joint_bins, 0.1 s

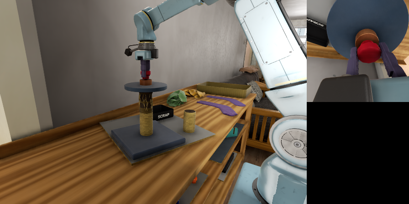R joints 17 23 16 85 -32 87 134, 565 -48 295, -1 0 -100, -35 94 0, 38. Torso joints 432. Camera 127 489 361, 58 -77 -26, -80 -60 0

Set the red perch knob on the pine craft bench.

130 130 134 126 124 130 90 101 128
